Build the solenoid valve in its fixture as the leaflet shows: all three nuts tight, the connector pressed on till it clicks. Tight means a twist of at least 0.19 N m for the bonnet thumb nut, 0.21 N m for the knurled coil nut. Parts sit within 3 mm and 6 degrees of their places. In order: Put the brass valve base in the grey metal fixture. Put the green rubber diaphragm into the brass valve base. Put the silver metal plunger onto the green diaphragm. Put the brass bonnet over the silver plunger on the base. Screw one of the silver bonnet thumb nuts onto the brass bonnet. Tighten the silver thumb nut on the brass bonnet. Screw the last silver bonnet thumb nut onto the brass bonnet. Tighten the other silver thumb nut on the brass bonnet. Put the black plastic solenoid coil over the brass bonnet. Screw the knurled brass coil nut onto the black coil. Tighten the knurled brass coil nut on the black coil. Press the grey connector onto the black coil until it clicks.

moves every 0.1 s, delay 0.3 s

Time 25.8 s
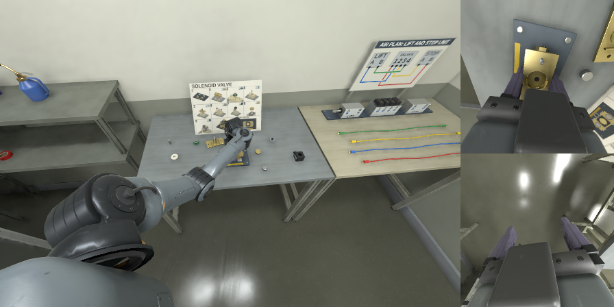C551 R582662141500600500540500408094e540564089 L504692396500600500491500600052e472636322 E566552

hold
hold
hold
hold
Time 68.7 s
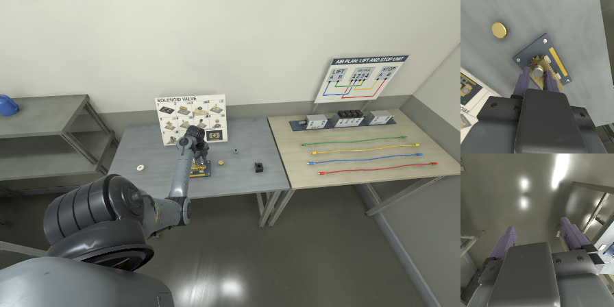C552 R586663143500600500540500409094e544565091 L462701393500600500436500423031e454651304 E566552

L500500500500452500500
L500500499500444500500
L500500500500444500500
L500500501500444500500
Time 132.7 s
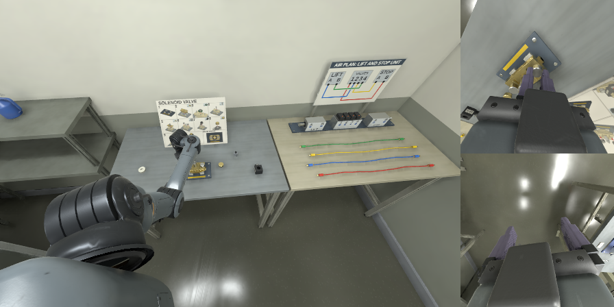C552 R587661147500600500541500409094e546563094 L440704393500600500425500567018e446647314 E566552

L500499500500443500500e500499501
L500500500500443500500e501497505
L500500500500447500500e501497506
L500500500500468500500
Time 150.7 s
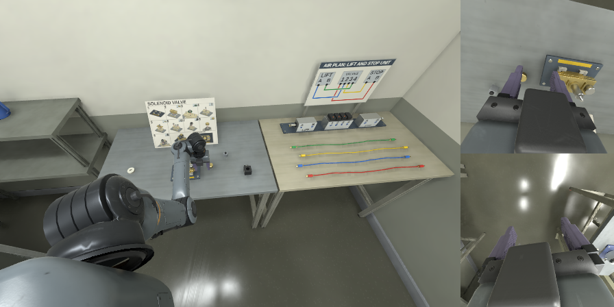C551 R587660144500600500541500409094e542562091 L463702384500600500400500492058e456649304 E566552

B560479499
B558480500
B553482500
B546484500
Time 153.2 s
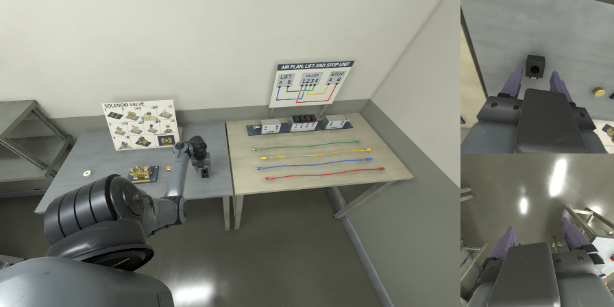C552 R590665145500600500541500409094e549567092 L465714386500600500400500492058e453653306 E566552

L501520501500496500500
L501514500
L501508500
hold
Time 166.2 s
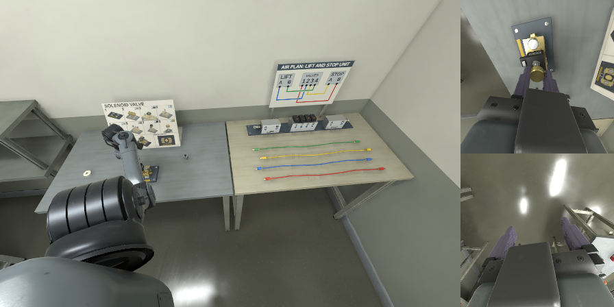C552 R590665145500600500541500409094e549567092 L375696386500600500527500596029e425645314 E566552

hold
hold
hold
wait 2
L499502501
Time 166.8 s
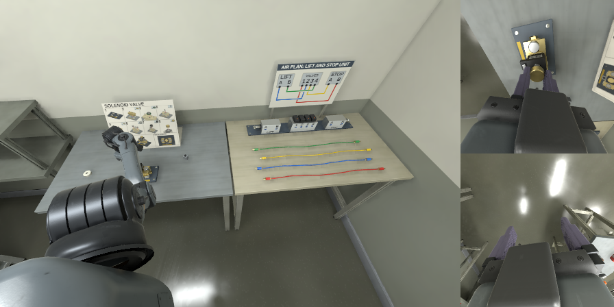C552 R590665145500600500541500409094e549567092 L374698386500600500526500596029e425645314 E566552

L499503501
L500504500
L500504500
L500505500
L500503501
L500501500
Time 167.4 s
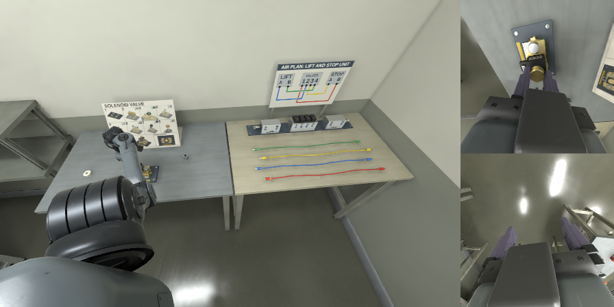C552 R590665145500600500541500409094e549567092 L374700386500600500526500596029e426645314 E566552

L500500500
hold
hold
L500500500500523501500
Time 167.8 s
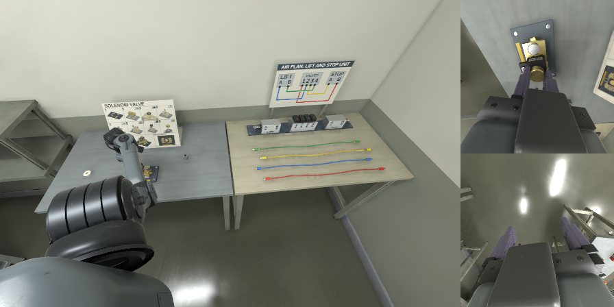C552 R590665145500600500541500409094e549567092 L374701386500600500526500596029e426645314 E566552

L500500500500546501500
L500500500500554500500
L500500500499555500500
L500500500500555500500
L500500500500554500500
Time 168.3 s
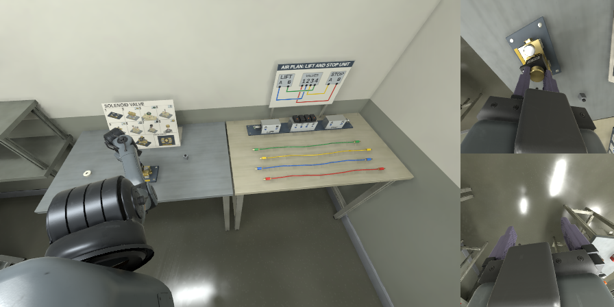C552 R590665145500600500541500409094e549567092 L374701386500600500558500582029e426646313 E566552

L500500500500554501500
L499500500500554500500
L499500500500555500500
L499500500500554501500
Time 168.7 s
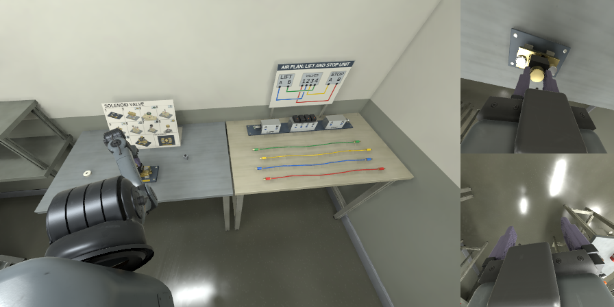C552 R590665145500600500541500409094e549567092 L374701386500600500599500511029e426647312 E566552

L499500500500554501500
L499500501500555501500
L499500501500554501500
L499500501500554500500
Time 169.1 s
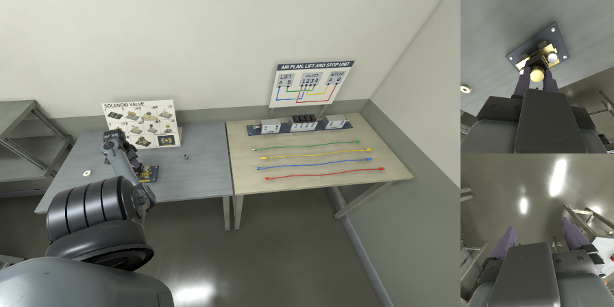C552 R590665145500600500541500409094e549567092 L374701386500600500574500433029e425646312 E566552

L499500501500555500500
L499500501500554501500
L499500501500554501500
L499500501500554500500
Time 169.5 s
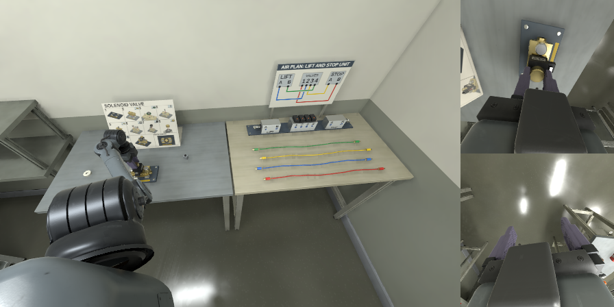C552 R590665145500600500541500409094e549567092 L374701386500600500499500400029e421643314 E566552

L499500501500555500500e485490503
L499500501500555500500e491494501
L500500501500554500500
L500500501500550500510e484488501
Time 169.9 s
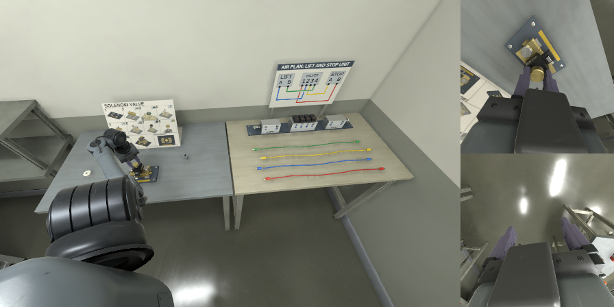C552 R590665145500600500541500409094e549567092 L374701386500600500425500434029e414638316 E566552

L500500501500531500507
L500500501500510500500
hold
hold
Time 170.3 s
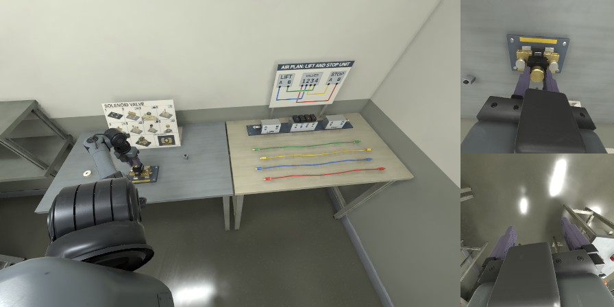C552 R590665145500600500541500409094e549567092 L374701386500600500401500511029e408634317 E566552

hold
hold
hold
L499500500500476500500
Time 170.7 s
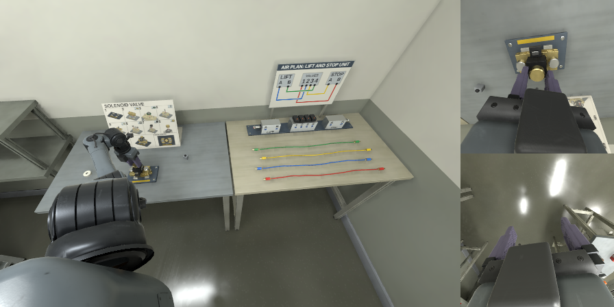C552 R590665145500600500541500409094e549567092 L374701386500600500402500519036e407634317 E566552

L499500499500451500500e519515497
L501501499500443500500
L501501500500443500500
L500500500500443501500
L500500500500444501500
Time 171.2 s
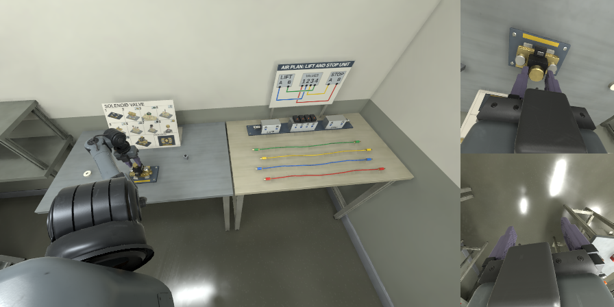C552 R590665145500600500541500409094e549567092 L374701386500600500404500472036e411637317 E566552

L501500500500444500500
L500500500500444500500
L500500501500444501500
L500500500500443501500
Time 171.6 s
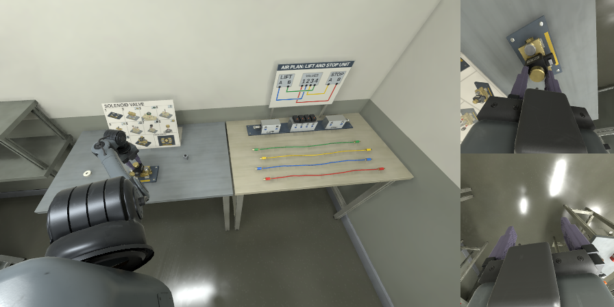C552 R590665145500600500541500409094e549567092 L374702386500600500460500408036e419642315 E566552

L500500500500444500500
L500500500500444500500
L500500500500444500500
L500500500500444500500
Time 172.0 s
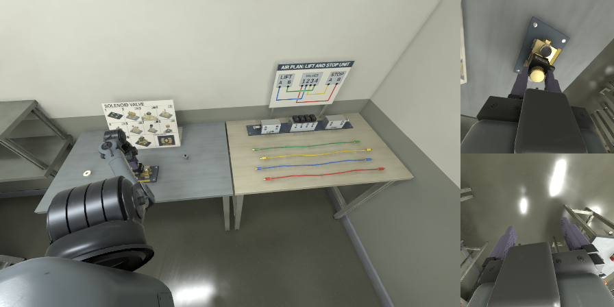C552 R590665145500600500541500409094e549567092 L374701386500600500546500411036e424645313 E566552

L500500500500443500500
L499500500500443501500
L500500500500444500500
L500500500500444500500
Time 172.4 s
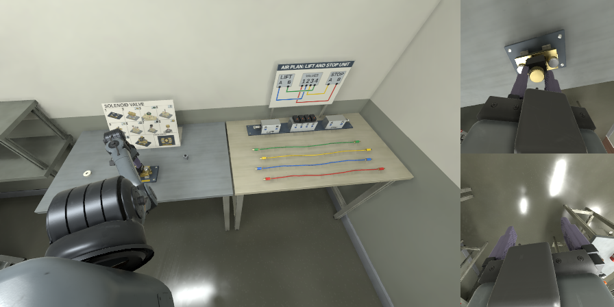C552 R590665145500600500541500409094e549567092 L374702386500600500597500478036e426647312 E566552

L500500500500443500500
L499500500500443500500
L500500500500444500500
L500500500500444500500
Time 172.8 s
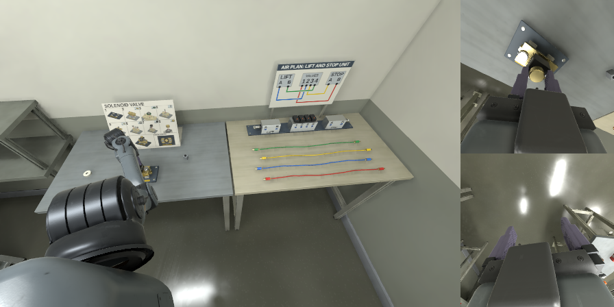C552 R590665145500600500541500409094e549567092 L374702386500600500579500561036e427646313 E566552

L500500500500443500500
L500499501500443500500
L500499501500444500500
L500500500500444499500e501485522
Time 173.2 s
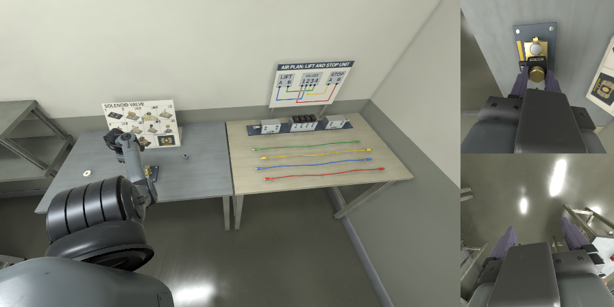C552 R590665145500600500541500409094e549567092 L374702386500600501504499600036e426644316 E566552

L500500500500444499500e501486520
L500500500499444500500e500493509
L500500499499444500500e500498503
L500500499500444500500e500500500
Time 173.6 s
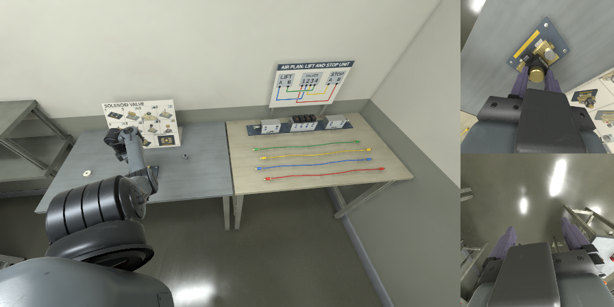C552 R590665145500600500541500409094e549567092 L374701386500600501425500567036e426639324 E566552

L500500501500443500500e500500500
L500500500500443500500e500500500
L500500500500443500500e500500500
L500500500500443500500e500499501
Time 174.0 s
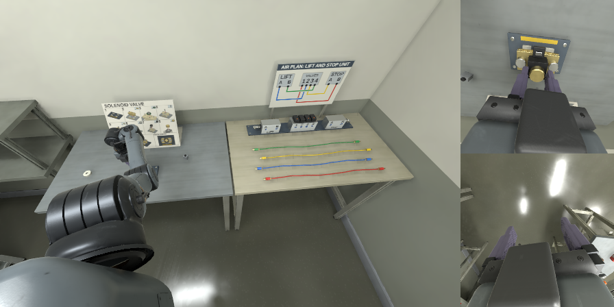C552 R590665145500600500541500409094e549567092 L374701386500600500401500486036e427637326 E566552

L499500500500443500500e502494507
L500500501500447500483
L501500501500468500500
L501500500500490500500
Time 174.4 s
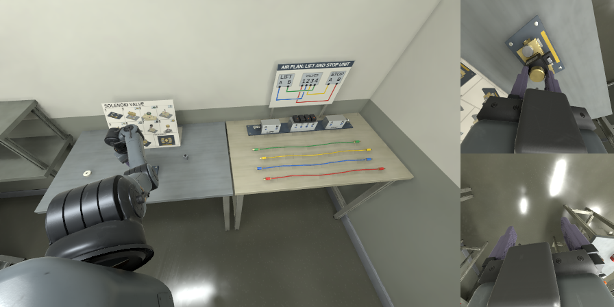C552 R590665145500600500541500409094e549567092 L374701386500600500448500415036e427637327 E566552

hold
hold
L500500501500500500500
hold
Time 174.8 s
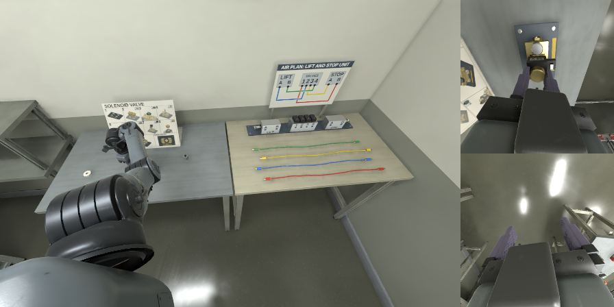C552 R590665145500600500541500409094e549567092 L374702386500600500485500401030e428634331 E566552

hold
L499500501500525500500e496508490
L499500501500549500500
L499500500500557500500
L500500500500558501500
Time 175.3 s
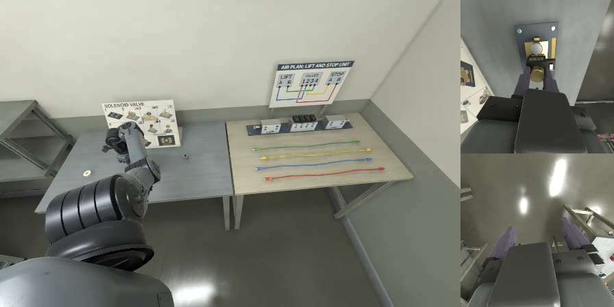C552 R590665145500600500541500409094e549567092 L374702386500600500480500402029e428634331 E566552

L500500501501557501500
L500500501500558500500
L500500501500558500500
L500500500501557500500
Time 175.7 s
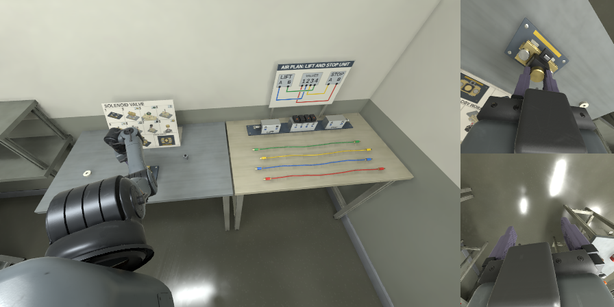C552 R590665145500600500541500409094e549567092 L374702386500600500413500451029e426640323 E566552

L499500500501556500500
L499500501500556500500
L500500501500556500500
L500500500500557500500
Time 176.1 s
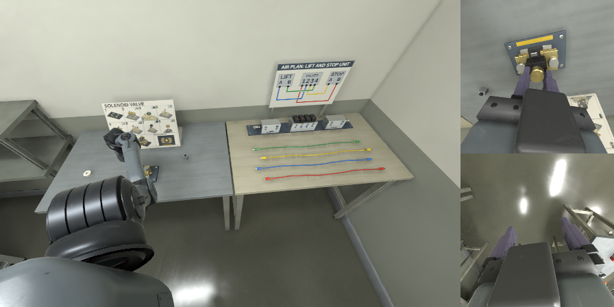C552 R590665145500600500541500409094e549567092 L374702386500600500407500537029e426644316 E566552

L500500500500557500500
L499500501500556500500
L500500501500556500500
L500500500500557500500
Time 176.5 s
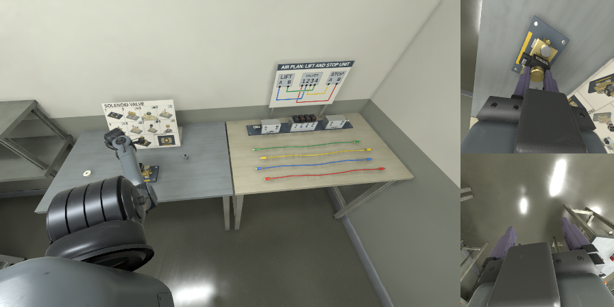C552 R590665145500600500541500409094e549567092 L374702386500600500469500595029e426646313 E566552

L500500500500557500500
L499500501500557500500
L499500501500556500500
L500500501500556500500e491495504
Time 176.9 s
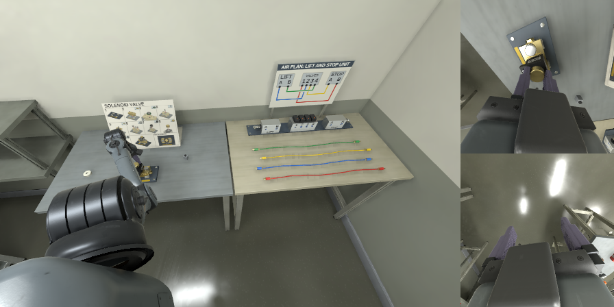C552 R590665145500600500541500409094e549567092 L374702386500600500553500585029e426647312 E566552

L500500501500557500500
L499500501500557500500
L499500500500556500500
L499500501500556500500
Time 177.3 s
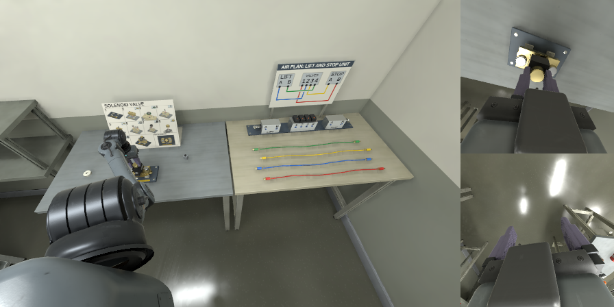C552 R590665145500600500541500409094e549567092 L374702386500600500599500513029e424645313 E566552

L500500501500557501500e482487505
L500500501500557501500
L500500500500557500500e484489504
L500500500500556500500e492495502
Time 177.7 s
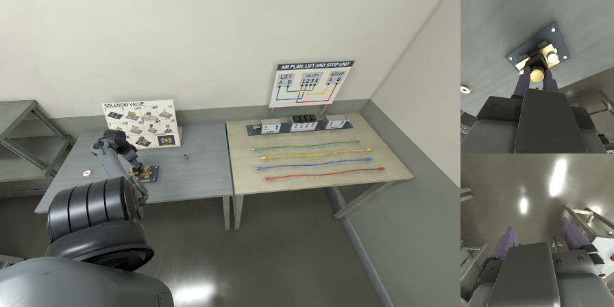C552 R590665145500600500541500409094e549567092 L374702386500600500574500432029e418642315 E566552

L500500500500556500500e497498501
L500500500500557500500e499499500
L500500500500557500500e499499500
L500500500500557500500e501500500
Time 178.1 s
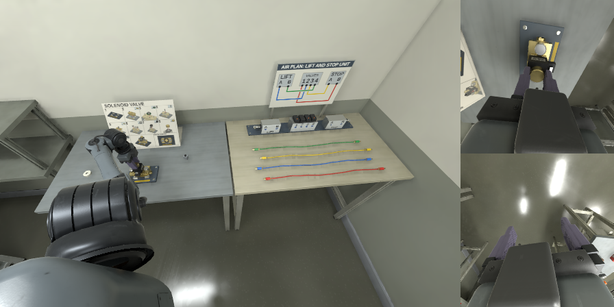C552 R590665145500600500541500409094e549567092 L374702386500600500495500400029e412637316 E566552

L500500500500556500500e501500500
L500500500500556500500e498499500
L500500501500557500500e492494501
L500500500500553500510
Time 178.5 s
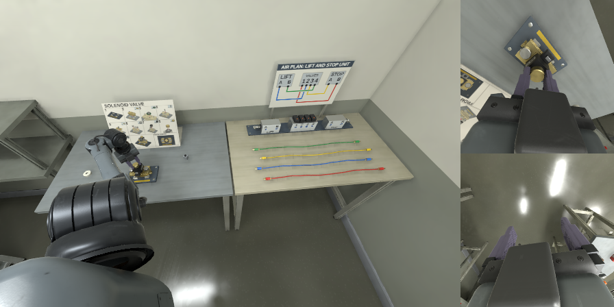C552 R590665145500600500541500409094e549567092 L374702386500600500420500440029e412637316 E566552

L499500500500533500507
L499500500500511500500
hold
hold
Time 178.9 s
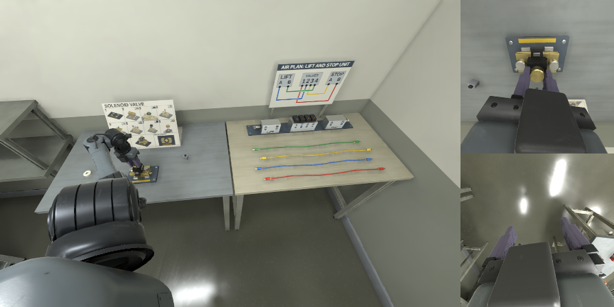C552 R590665145500600500541500409094e549567092 L374702386500600500401500515029e408634317 E566552

hold
hold
hold
L500500500500476500500e511509499
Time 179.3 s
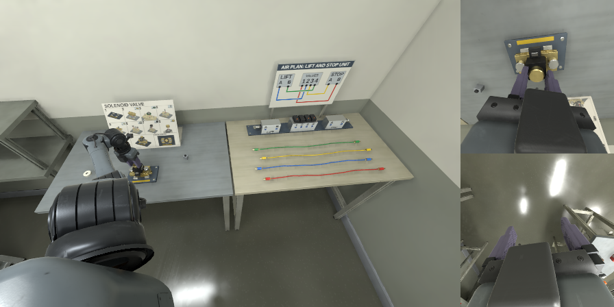C552 R590665145500600500541500409094e549567092 L374702386500600500402500519036e407633317 E566552

L500500501500452500500
L502501500500444500500
L500499500500443501500
L500500500500443501500
L500500500500443500500
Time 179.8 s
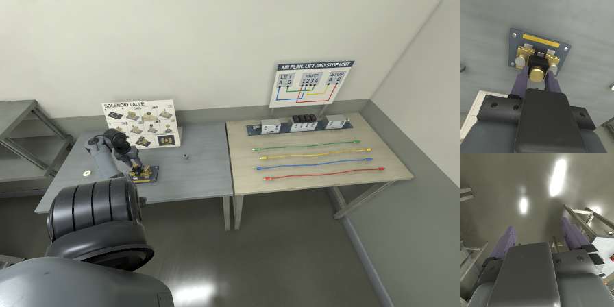C552 R590665145500600500541500409094e549567092 L374702386500600500404501473036e411636317 E566552

L500500500500443500500
L500500500500443500500
L500500500500444501500
L500500500500444501500
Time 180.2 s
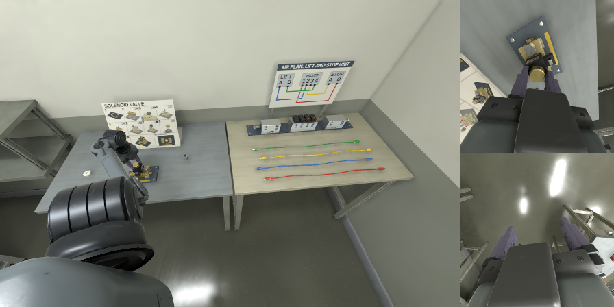C552 R590665145500600500541500409094e549567092 L374702386500600500461500408036e419642315 E566552

L500500500500444500500
L500500500500444500500
L500501500500443500500
L500500500500444500500
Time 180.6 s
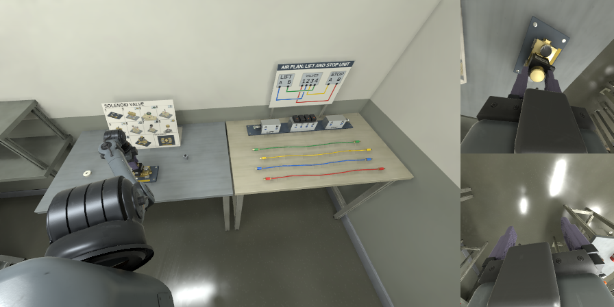C552 R590665145500600500541500409094e549567092 L374702386500600500545500411036e424645313 E566552

L500500500500444500500
L500500500500443501500
L500500500500443500500
L500500500500444500500
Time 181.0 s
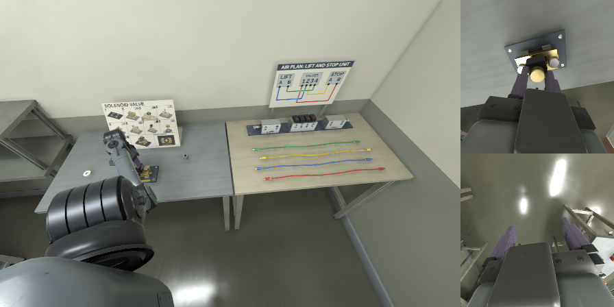C552 R590665145500600500541500409094e549567092 L374702386500600500597500478036e426646312 E566552

L500500501500444500500
L500500500500443500500
L500500500500443500500
L500500500500444500500
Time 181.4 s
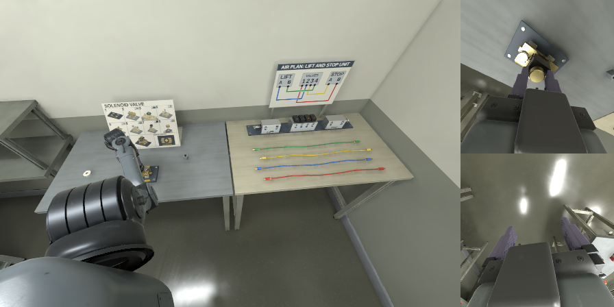C552 R590665145500600500541500409094e549567092 L374702386500600501579500561036e427646313 E566552

L500500500500444500500e498490516
L500499500500444500500
L500499501500444499500
L500500500500443499500
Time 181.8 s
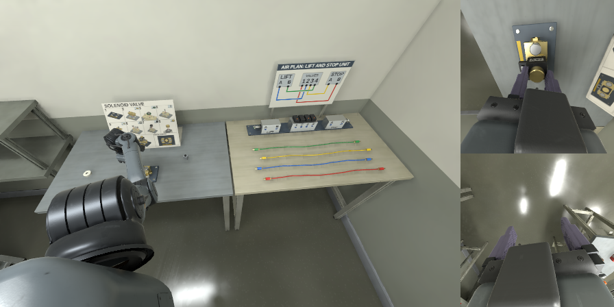C552 R590665145500600500541500409094e549567092 L374702386500600501504499600036e426644316 E566552

L500500500499444500500e502488516
L500500500499444500500e501493508
L500500499500443500500e500498503
L500500500500444500500e500500501
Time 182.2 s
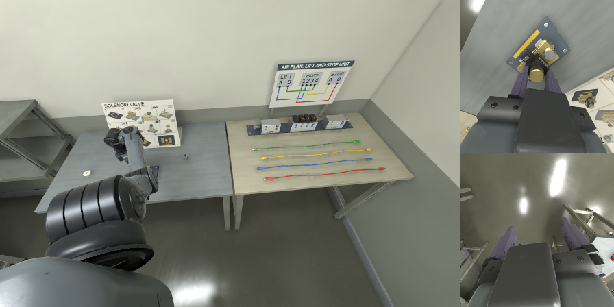C552 R590665145500600500541500409094e549567092 L374702386500600501425500567036e427639325 E566552

L500500501500444500500e500500500
L500500500500443500500e500500500
L500500500500443500500e500500499
L500500500500443500500e500499500
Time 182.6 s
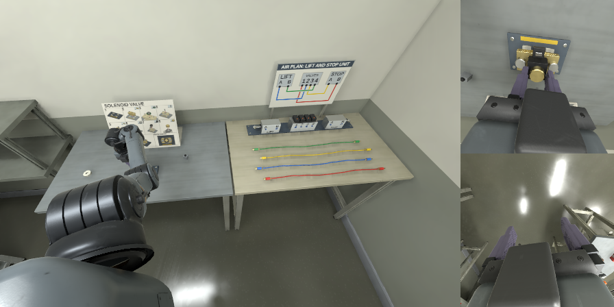C552 R590665145500600500541500409094e549567092 L374702386500600500401500486036e427637327 E566552

L500500500500443500500e502495507
L500500500500447500483
L500499501500467500500
hold
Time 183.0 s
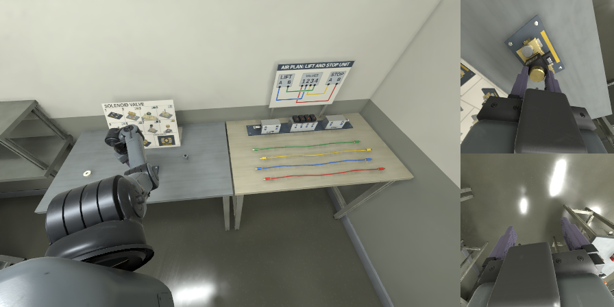C552 R590665145500600500541500409094e549567092 L374702386500600500448500415036e427637327 E566552

L500501499
hold
L500501500500500500500
hold
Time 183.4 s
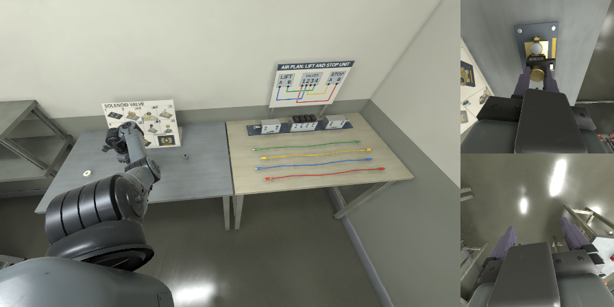C552 R590665145500600500541500409094e549567092 L374702386500600500485500401030e428634331 E566552

hold
L500501500500525500500
L500501500500549500500e495514481
L499501500500557500500
L499501500500558501500
L500501500500558501500
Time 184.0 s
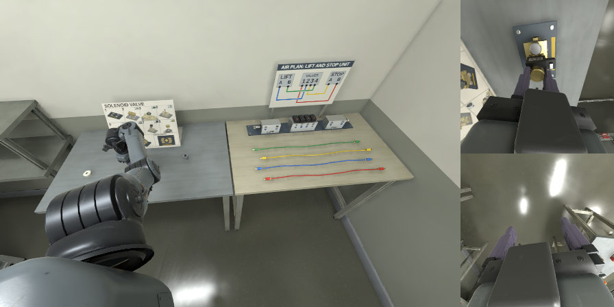C552 R590665145500600500541500409094e549567092 L374702386500600500481500402029e427635330 E566552

L500501500500558500500
L500501500500558500500
L499501500500558501500
L499501500500559500500
